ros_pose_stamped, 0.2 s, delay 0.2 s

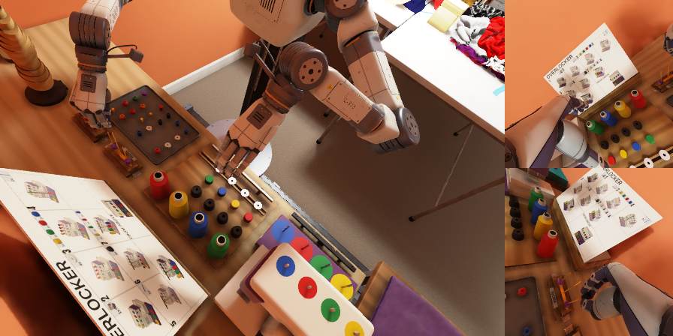R 624 -67 921, -1 0 -100, 77 64 -1, 5, tips 15 36 125, 24 57 126, 6 56 125, -10 42 57, -22 42 52. L 501 291 1073, 0 0 -100, -100 0 0, 96, tips 15 12 123, 21 -106 124, 4 -106 125, -13 -107 122, -28 -104 102. Base. Camera 790 448 1550, -50 -19 -85, -65 73 22
right_pose: {position: {x: 0.6241, y: -0.0674, z: 0.9215}, orientation: {x: -0.426, y: -0.905, z: 0.003, w: 0.003}}
right_gripper: {position: 0.0049}
right_thumb: {thumb_x: 0.0147, thumb_y: 0.0365, thumb_z: 0.1245}
right_index: {index_x: 0.0242, index_y: 0.0567, index_z: 0.1260}
right_middle: {middle_x: 0.0061, middle_y: 0.0561, middle_z: 0.1252}
right_ring: {ring_x: -0.0098, ring_y: 0.0419, ring_z: 0.0572}
right_little: {little_x: -0.0219, little_y: 0.0415, little_z: 0.0519}
left_pose: {position: {x: 0.5007, y: 0.2906, z: 1.0734}, orientation: {x: 0.707, y: -0.707, z: 0.000, w: 0.000}}
left_gripper: {position: 0.0960}
left_thumb: {thumb_x: 0.0150, thumb_y: 0.0120, thumb_z: 0.1231}
left_index: {index_x: 0.0211, index_y: -0.1057, index_z: 0.1242}
left_middle: {middle_x: 0.0040, middle_y: -0.1062, middle_z: 0.1253}
left_ring: {ring_x: -0.0126, ring_y: -0.1069, ring_z: 0.1215}
left_little: {little_x: -0.0282, little_y: -0.1044, little_z: 0.1022}
base: {forward: 0.0000, left: 0.0000, turn_left: 0.000}

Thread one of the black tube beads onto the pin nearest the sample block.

right_pose: {position: {x: 0.6306, y: -0.0683, z: 0.8989}, orientation: {x: -0.426, y: -0.905, z: 0.002, w: 0.000}}
right_gripper: {position: 0.0000}
right_thumb: {thumb_x: 0.0155, thumb_y: 0.0440, thumb_z: 0.1222}
right_index: {index_x: 0.0232, index_y: 0.0525, index_z: 0.1244}
right_middle: {middle_x: 0.0060, middle_y: 0.0536, middle_z: 0.1239}
right_ring: {ring_x: -0.0099, ring_y: 0.0416, ring_z: 0.0573}
right_little: {little_x: -0.0216, little_y: 0.0415, little_z: 0.0518}
left_pose: {position: {x: 0.5004, y: 0.2904, z: 1.0736}, orientation: {x: 0.707, y: -0.707, z: 0.000, w: 0.000}}
